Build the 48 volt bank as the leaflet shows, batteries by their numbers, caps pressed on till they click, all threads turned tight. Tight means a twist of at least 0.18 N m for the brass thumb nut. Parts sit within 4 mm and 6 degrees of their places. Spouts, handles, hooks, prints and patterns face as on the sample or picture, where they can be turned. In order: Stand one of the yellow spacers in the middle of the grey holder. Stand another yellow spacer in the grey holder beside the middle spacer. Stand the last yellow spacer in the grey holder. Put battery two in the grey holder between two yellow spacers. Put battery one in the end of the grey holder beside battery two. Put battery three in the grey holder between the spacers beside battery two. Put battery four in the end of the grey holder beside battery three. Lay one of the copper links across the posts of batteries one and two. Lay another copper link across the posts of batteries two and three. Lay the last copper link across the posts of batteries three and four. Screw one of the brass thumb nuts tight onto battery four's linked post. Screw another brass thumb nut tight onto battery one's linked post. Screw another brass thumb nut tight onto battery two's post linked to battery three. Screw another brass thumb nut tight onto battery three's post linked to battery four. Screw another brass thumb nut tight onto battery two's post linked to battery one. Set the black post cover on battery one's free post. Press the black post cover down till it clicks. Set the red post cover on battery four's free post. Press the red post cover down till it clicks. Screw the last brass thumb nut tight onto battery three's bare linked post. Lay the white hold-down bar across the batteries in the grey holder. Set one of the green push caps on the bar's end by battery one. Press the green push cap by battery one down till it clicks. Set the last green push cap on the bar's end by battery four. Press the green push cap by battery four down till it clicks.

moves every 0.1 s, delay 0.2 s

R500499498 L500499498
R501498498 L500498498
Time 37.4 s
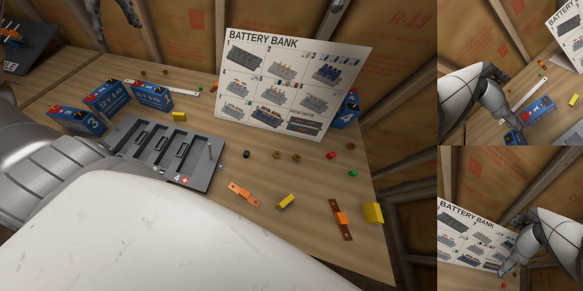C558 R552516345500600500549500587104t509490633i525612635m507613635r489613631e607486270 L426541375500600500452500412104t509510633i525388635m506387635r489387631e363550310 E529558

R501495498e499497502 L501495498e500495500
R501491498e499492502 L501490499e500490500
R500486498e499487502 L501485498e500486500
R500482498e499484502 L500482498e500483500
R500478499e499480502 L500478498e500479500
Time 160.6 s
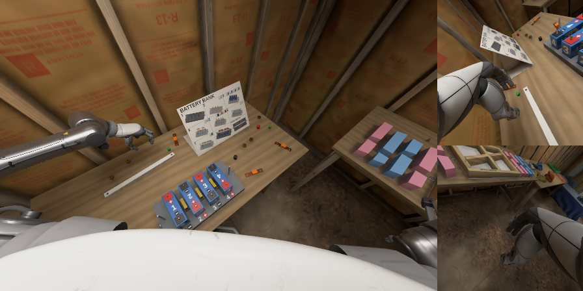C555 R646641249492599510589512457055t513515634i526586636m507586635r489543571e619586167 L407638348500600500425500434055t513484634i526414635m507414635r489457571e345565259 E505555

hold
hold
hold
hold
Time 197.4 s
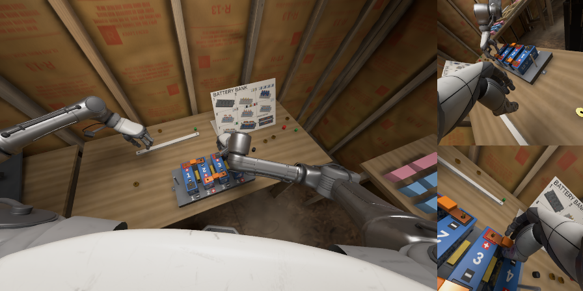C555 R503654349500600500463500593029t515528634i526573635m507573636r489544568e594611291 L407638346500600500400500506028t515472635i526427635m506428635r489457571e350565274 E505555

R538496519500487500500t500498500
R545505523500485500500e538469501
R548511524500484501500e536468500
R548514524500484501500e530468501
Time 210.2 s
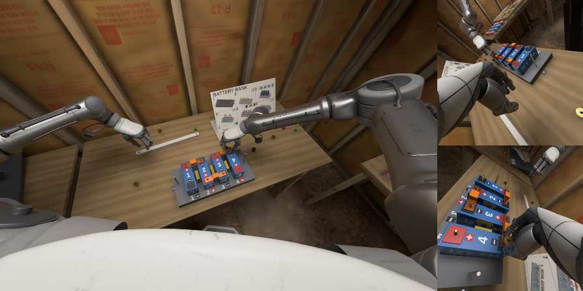C555 R512655353501600499400501504016t516534634i526567635m507565635r489547560e598554319 L407638346500600500400500506028t515472635i526427635m506428635r489457571e350565274 E505555

R501500496501537501500t496519494m500496498
R501500497502544500500t496519494
R501500497502550500500t496518494
R500500497502553500500t496517494
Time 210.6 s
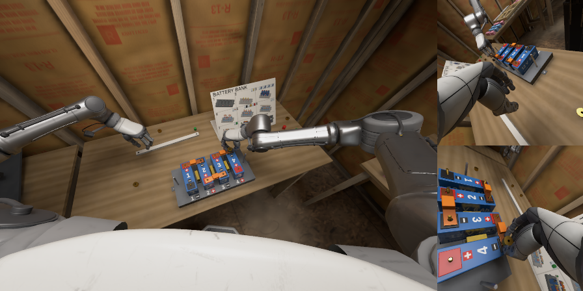C555 R512655352501600498417501555017t516533634i526567635m507565634r489547560e610579304 L407638346500600500400500506028t515472635i526427635m506428635r489457571e349565273 E505555

R500500498502555500500t496517494
R500500498501556500500t496517494e460550485
R500500498501556500500t496517494
R500500498501551499500t497512497i499493499m500497499
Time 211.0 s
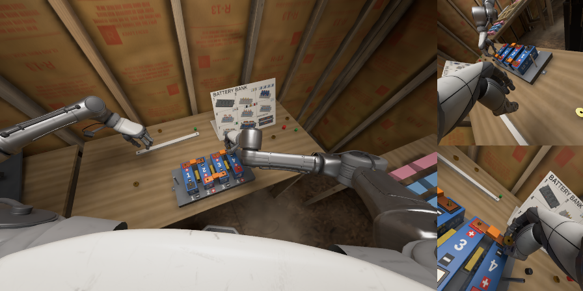C555 R512655352500600499470501595017t516534634i526567635m507565634r489547560e605599295 L407638346500600500400500506028t515472635i526427635m506428635r489457571e350565274 E505555

R500499498501534499500t499504499i500498500m500499500e463521499
R500499499501515499500t500499500i500501500m500501500
R500500499501504499500
Ri500502500m500501500
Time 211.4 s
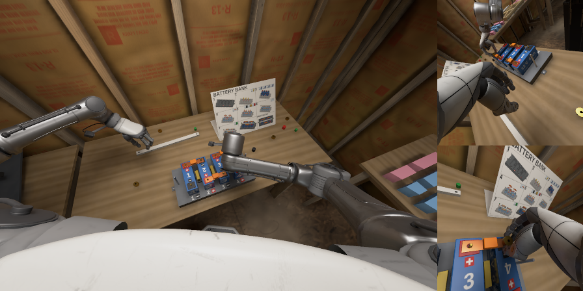C555 R513655352499600500529500596019t515532634i527567635m507566635r489547560e588613292 L407639346500600500400500506028t515472635i526427635m506428635r489457571e351565274 E505555

R500499499500500499500t500500499m500502500
Rt500498500i500503500m500503500
Rm500503500
Rt500498500
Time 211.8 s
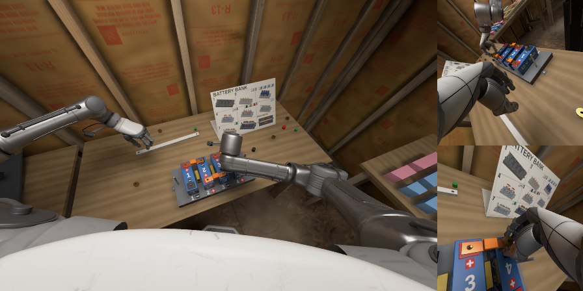C555 R512655352500600500530500595022t515531634i527569635m507567634r489547560e586614292 L407638346500600500400500506028t515472635i526427635m506428635r489457571e350565274 E505555

R501497499500498500500t500499500r500499501
R501490499500491500500m500502500r500498505
R500484499500481500500i499501500r500497507
R500488499500464500500m500502500r500497507
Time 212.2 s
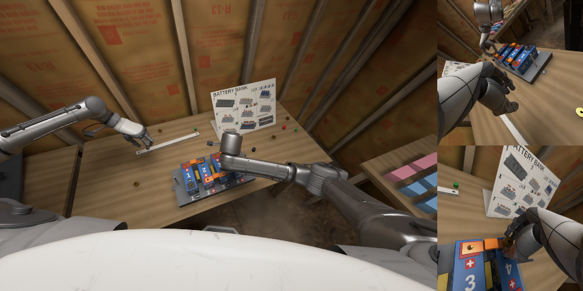C555 R512655352500600500528500596026t515529634i527571635m507570634r489546561e587613292 L407638346500600500400500506028t515472635i526427635m506428635r489457571e350565274 E505555

R501495499500450501500m500501500r500499506e547463507
R502499499500443501500m500501500e549453509
R502498499500442501500m500501500
R501498498499442501500m500501500r500500501
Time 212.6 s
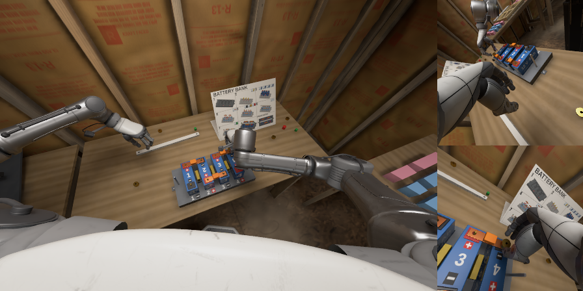C555 R512651352501600500473500596028t515529634i526572635m507572634r489543569e599604295 L407638346500600500400500506028t515472635i526427635m506428635r489457571e350565274 E505555

R500498498499444501500m500500501
R501498500499454502500e499430535
R501497501499463502500
R502498500499468501500
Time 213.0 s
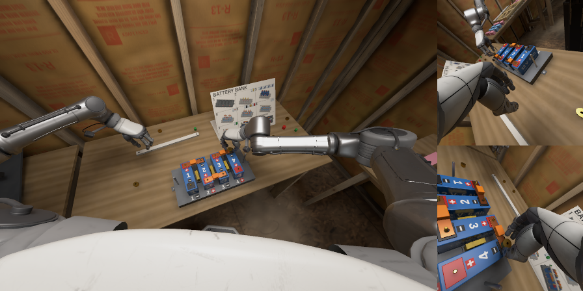C555 R511652352502600500411501546028t515529634i526572635m507573635r489544571e610580303 L407639346500600500400500506028t515472635i526427635m506428635r489457571e350565274 E505555

R503498501500469500500e473454527
R502498501500468500500e477486516
R500498498499467500500
R500498497499465500500
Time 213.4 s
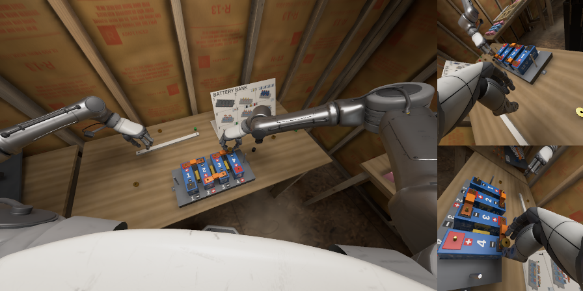C555 R512651352501600501400501501028t515529634i526572635m507573635r489544571e604556316 L407638346500600500400500506028t515472635i526427635m506428635r489457571e350565273 E505555

R500498498499457500500
R500499498499448500500e456517515
R499499497499443499500
R498498498499442499500
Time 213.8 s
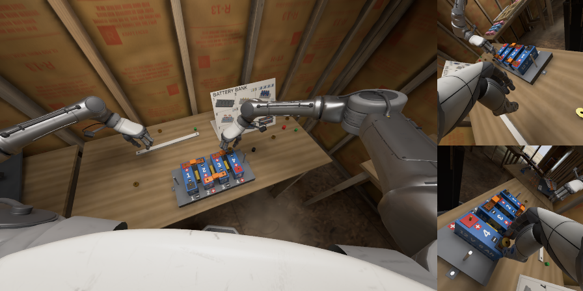C555 R512651352500600501421500439028t515529634i526572635m507573635r489544571e591564320 L407638346500600500400500506028t515472635i526427635m506428635r489457571e350565273 E505555

R499498498499442499500e439504514
R501498498500442499500
R502499498500442498500e449497507
R501499498500442498500
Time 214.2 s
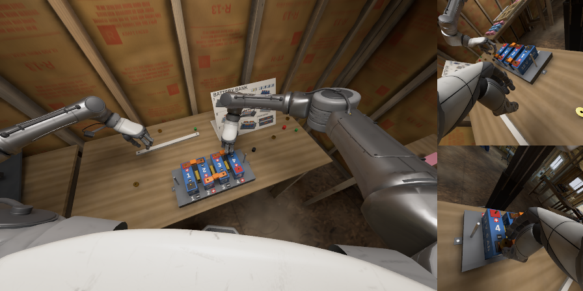C555 R512651352499600500481500402028t515529634i526572635m507573635r489544571e575566324 L407639346500600500400500506028t515472635i526427635m506428635r489457571e350565273 E505555

R501499499500442498500e465494503
R501500499501444499500
R501505499501457499500
R500509498500472499500i500499500m500498500
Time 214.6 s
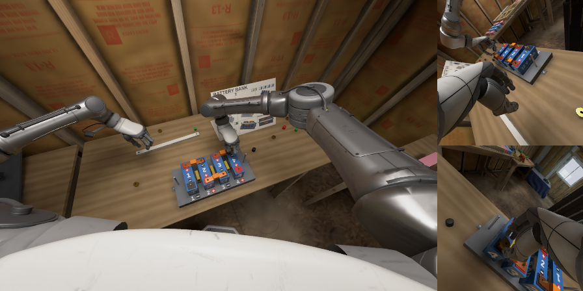C555 R512651352499600500559500420028t515529634i526572635m507573635r489544571e560563327 L407638346500600500400500506028t515472635i526427635m506428635r489457571e350565273 E505555

R501508498500486499500t501503501i500496500m500495500
R501504499m500495500
R501501499t501504500i500496500m500495500
Rt501506500i500496500m500499500
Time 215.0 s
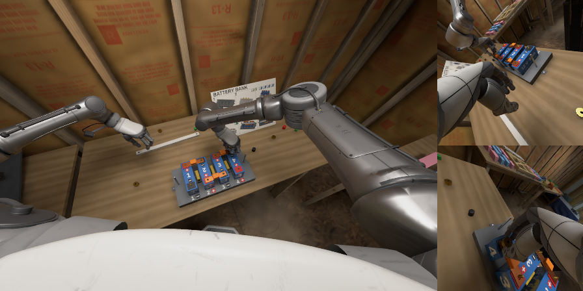C555 R512654352500600500584500446024t515530634i526570635m507569636r489544571e556564327 L408638346500600500400500506028t515472635i526427635m506428635r489457571e350565273 E505555

Rt502519494i499492498m499491496r500500499
R501499498500503500500t504536484i497484494m499482491r500500497
R501499498500522500500t504537483i497484493m499482491e498504499
R501499498500542500500t504534485i497484494m499481492r500500497
R501499498500553500500t504538483i497482493m498479491r500500497e510509497
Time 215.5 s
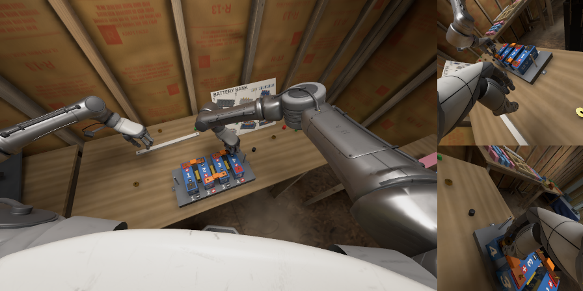C555 R512654352500600500583500444017t516534634i526566635m507567635r489544570e556564327 L408638346500600500400500506028t515472635i526427635m506428635r489457571e350565273 E505555

R502499498500555500500t505540480i497481492m498478489r500500497
R502499498500556501500t505540480r500500497e528506497
R501499498501556501500t504535484i498485494m498482491r500501497
R501499499501556501500t503531488i498488496m495484493r500501497
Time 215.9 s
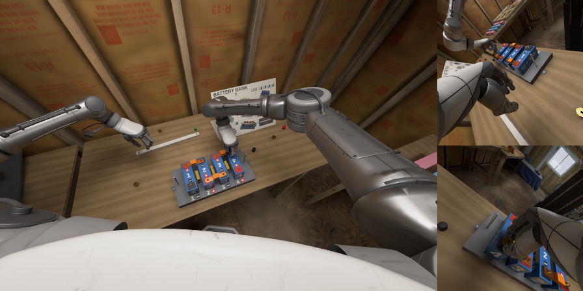C555 R512655352501600500529499404016t516534634i525565635m508567635r489544566e561567326 L408638346500600500400500506028t515472635i526427635m506428635r489457571e350565273 E505555

R502499499500555501500t503527490i498490497m495486494r500501497e548501490
R501499499500555501500t502523492i497492497m498488495r500501498
R501500499500555501500t502521493i498492497m500490496e549495485
R501500499501556501500t502520494r500502499
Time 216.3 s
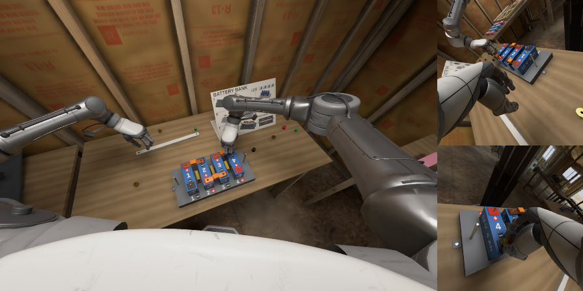C555 R512654352501600500451500413016t516534634i526565635m507566635r489545562e579568323 L407638346500600500400500506028t515472635i526427635m506428635r489457571e350565273 E505555

R501500499501554500500t502522492m499490496e537480489
R501500499501546500500t502526490i498489496m499488495e521470497
R501500499501536501500t502527489m499487494e512474499
R500499498501530501500t503531487i497486495m500485493e515499492
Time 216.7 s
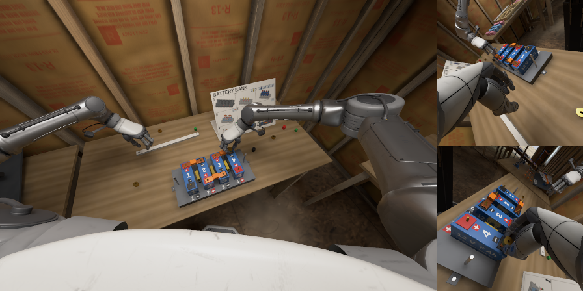C555 R512655352501600499404501474017t516534634i526566635m507566635r489547560e598563318 L407638346500600500400500506028t515472635i526427635m506428635r489457571e350565274 E505555

R499499495500531501500t503533486i496484494m500484492e527541475
R499499495501537501500t503533485m499483492e529570461
R501499497501543500500t503533486i497486495m499484493e519578457
R501499498502548500500t503531487m499485493
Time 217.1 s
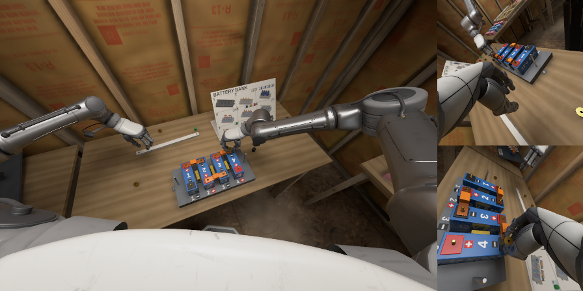C555 R512655352501600498404501528015t516534634i526565635m507566635r489547560e609570308 L407639346500600500400500506028t515472635i526427635m506428635r489457571e350565273 E505555

R500499498502553500500t502529489i497486495m500486494
R500499499502556500500t502526490i497488495m500487494e474560474
R500499499501556500500t501524491i497489496m500488495
R500499499501556499500t501523492m500489495
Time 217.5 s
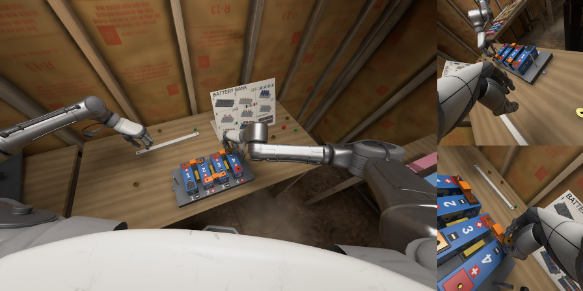C555 R511655352500600499437501578015t516535634i526566635m506566635r489547560e608593297 L407638346500600500400500506028t515472635i526427635m506428635r489457571e349565273 E505555

R500499499501555499500t501519493i498491497m500491496e444539495
R500499499501540499500t500508498i499496499m500496499
R501499498500520499500t500500499i501500500m501500500
R501499498500507499500t500499500i500501500m500501500
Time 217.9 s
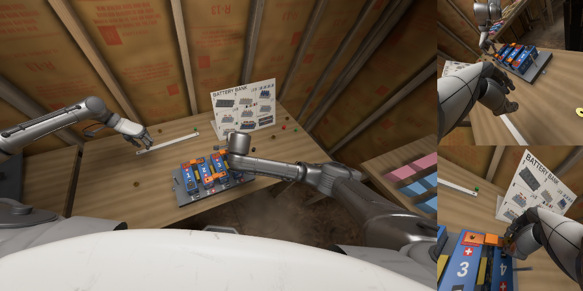C555 R512655352499600500520500598016t516534634i526566635m506566635r489547560e587614291 L407638346500600500400500506028t515472635i526427635m506428635r489457571e350565274 E505555

hold
R501499498i499501500m500501500
Rt500499500i500502500m500502500
Rt499495500i500505500m500505500r500499502
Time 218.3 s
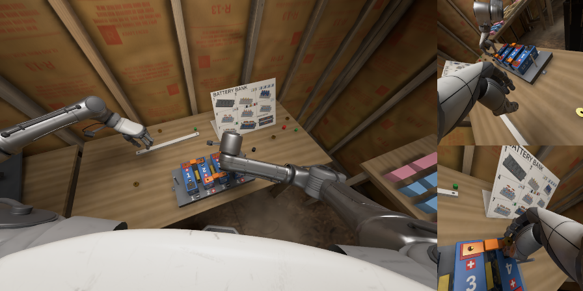C555 R512655352499600500530500595020t515532634i527568635m507568635r489547560e585615291 L407638346500600500400500506028t515472635i526427635m506428635r489457571e350565274 E505555

R501499499t499496500i499506500m500506500r500498506
Rt500498500i499504500m500504500r500497507
R501494499500493500500i499501500m500501500r500498507
R501487499500484500500i500499500r500499505
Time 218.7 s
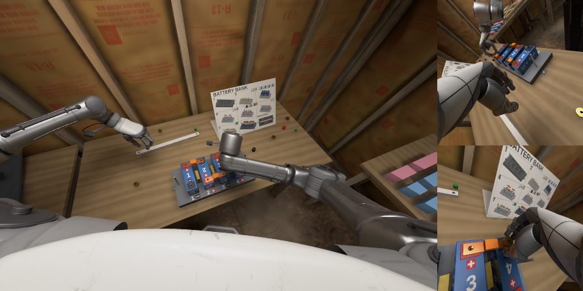C555 R512655352500600500530500595029t515528634i526573635m507573635r489545564e585615291 L407638346500600500400500506028t515472635i526427635m506428635r489457571e350565274 E505555

R502488499500469500500m500499500e533476508
R501494499500454500500r500500502e546465509
R502498499500445500500e549457509
R502499499500442501500
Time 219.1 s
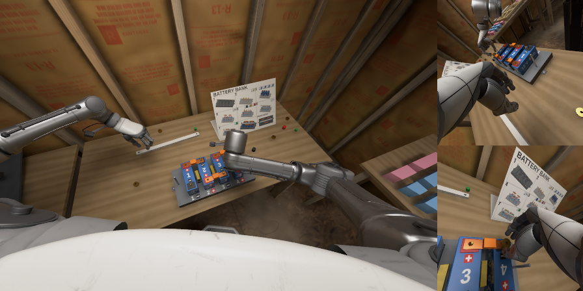C555 R512651352500600500507500600029t515528634i526573635m507573635r489544570e593610293 L407638346500600500400500506028t515472635i526427635m506428635r489457571e350565274 E505555

R501499499499442501500
R500499498499442501500e518430532
R500497499499449502500
R501497500499458502500
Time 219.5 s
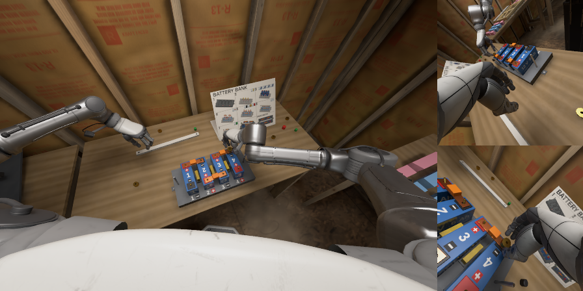C555 R511652352502600500425501566029t515528634i526573635m507573635r489544571e610584302 L407638346500600500400500506028t515472635i526427635m506428635r489457571e350565274 E505555

R502498500499464501500e479437535
R503498501500465500500e473455529
R502497501500465500500e477484517
R500497499499465500500
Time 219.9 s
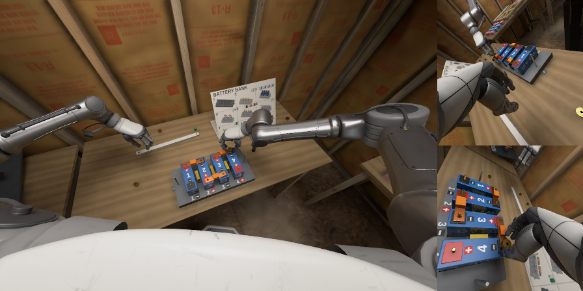C555 R512652352501600500402501518029t515528634i526573635m507573635r489544571e607563312 L407638346500600500400500506028t515472635i526427635m506428635r489457571e350565273 E505555

R500498497498462500500
R500499497499453500500
R499499498499445500500e450516517
R499499498499442499500
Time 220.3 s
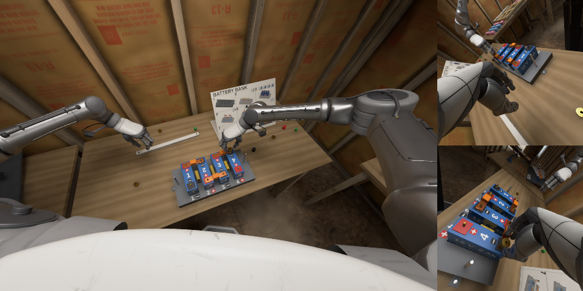C555 R512651352500600501408501460029t515528634i526573635m507573635r489544571e595564318 L407638346500600500400500506028t515472635i526427635m506428635r489457571e350565273 E505555

R499498498499442499500e438503518
R500499498499442499500
R501498498500442499500
R501499498500442498500e451497506
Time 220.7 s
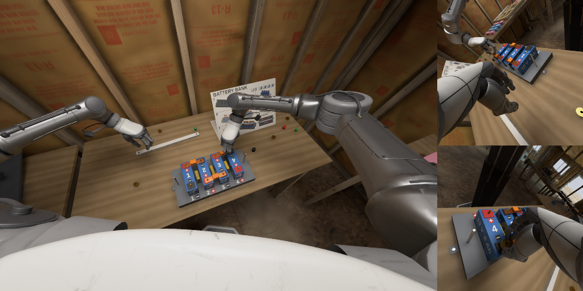C555 R512651352499600501458500409029t515528634i526573635m507573635r489544571e579566323 L407639346500600500400500506028t515472635i526427635m506428635r489457571e350565273 E505555

R501499498500442498500
R501499498501442498500e467493504
R501501498501447499500
R501506499500461499500
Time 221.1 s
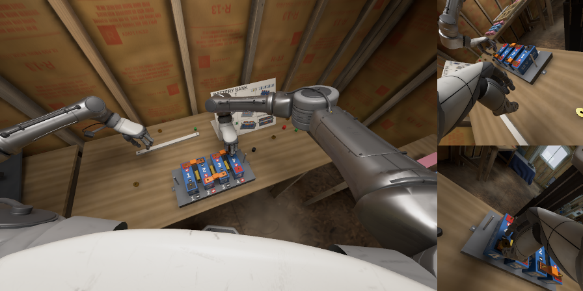C555 R512651352499600500547500412029t515528634i526573635m507573635r489544571e560564327 L407638346500600500400500506028t515472635i526427635m506428635r489457571e350565273 E505555

R500510499500477499500t500502500i500498500m500497500
R501508499501489499500t501504500i500496500m500495500
Ri500496500m500495500
R501500498t501504500i500495500m500495500
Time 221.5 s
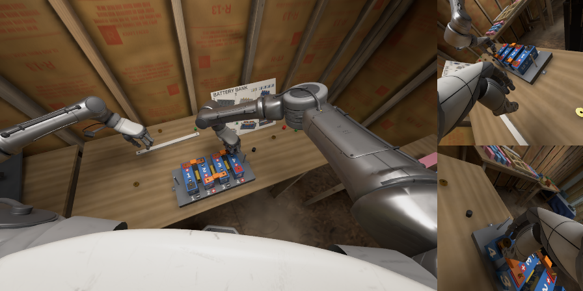C555 R512654352500600499582500443028t515529634i526573635m507572636r489544571e556564327 L408638346500600500400500506028t515472635i526427635m506428635r489457571e350565274 E505555

Rt500499500i500495500
Rt501510497i499496499m500495498r500500499
R501499499500509500500t503529489i498488495m499488493r500500497
R501499499500529500500t506544478i497481491m499481489e500506498
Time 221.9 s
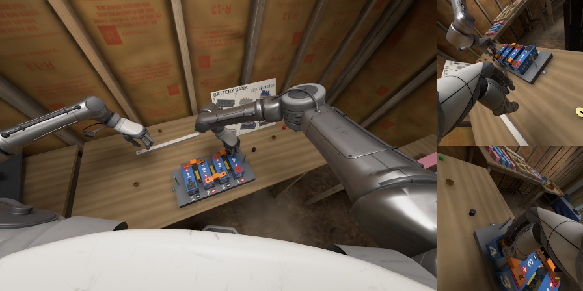C555 R512655352500600500584500446020t515531634i526567636m507566636r489544571e556565327 L408639346500600500400500506028t515472635i526427635m506428635r489457571e350565273 E505555

R501499499500547500500t506546476i497478490m499480489r500500497
R502498499500554501500t507547473i496475489m499479488r500500497e512508499
R502498498500556501500t507549471i494474488m498477487r500500497
R503499498500556501500t507547473i492477489m498478488r500500497
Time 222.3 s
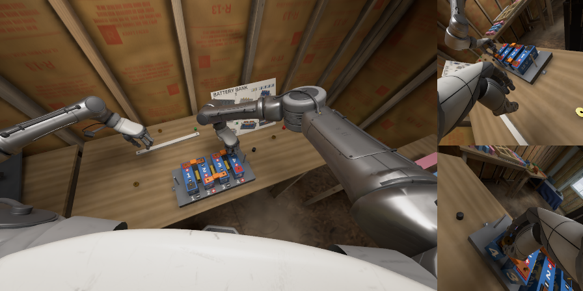C555 R512655352501600500559500419015t516535633i527567635m507564634r489544568e558567326 L408638346500600500400500506028t515472635i526427635m506428635r489457571e351565273 E505555

R503499497500556501500t505539480i487480492m499488494r500501497e540506494
R503499497500556501500t504533484i487483493m499493496r500501497
R503499496500556501500t503526490i490486495m500498499r500501497e549501489
R503499496500556501500t502518494i494488496m500502501r500501497e551499486
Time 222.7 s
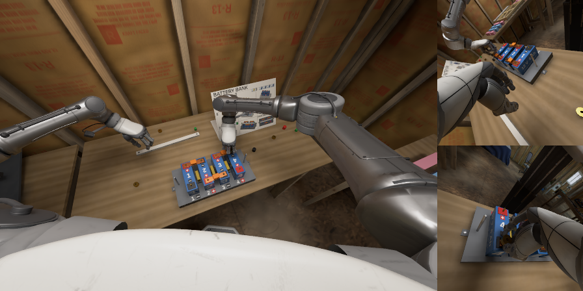C556 R512655352501600501474501403010t516537633i531567635m506558632r489544564e576569323 L408638346500600500400500506028t515472635i526427635m506428635r489457571e350565272 E505555

R503499495500556501500t501509498i497491497m501506502e551495484
R502500496500556501500t501507498i497492497m502507502r500501498e546490484
R501500496500553502500t501509498i497488496m501505502r500502499e535480489
R501499495500545502500t502517494i497486495m501499499r500501500e523475494
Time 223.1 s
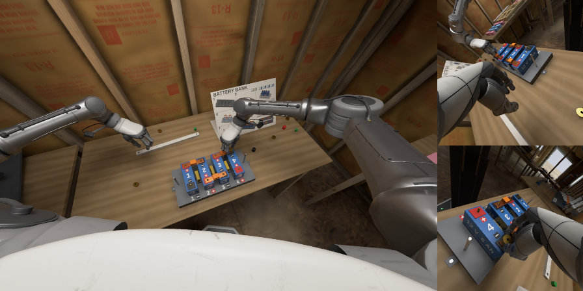C555 R512655352502600501418502443012t516536633i526569636m505559633r489545561e591567319 L407638346500600500400500506028t515472635i526427635m506428635r489457571e350565273 E505555

R501498495501537502500t503529488i497480493m500491496r500500501e519491492
R499499494500534502500t505540479i496474489m500485492e524528479
R498499494500538502500t506542477i496472488m499485492e528563463
R499499494501544501500t505542477m499486493
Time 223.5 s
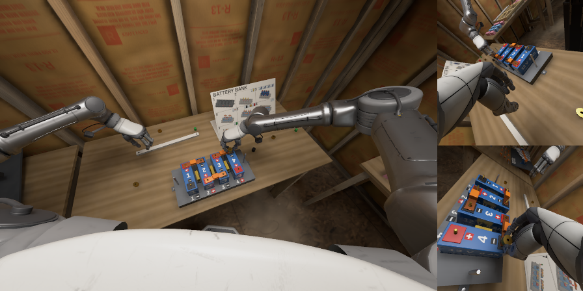C555 R512655353502600500401502511013t516536633i526569635m506561633r489546560e606564313 L407639346500600500400500506028t515472635i526427635m506428635r489457571e350565273 E505555

R500499495502549501500t505539480i498475490m499488494
R499498497502553501500t504536481i503471488m501491495
R499498498501556501500t503534483i502472489m501492496
R498499499501556500500t502529487i497479492m501497499e462553481
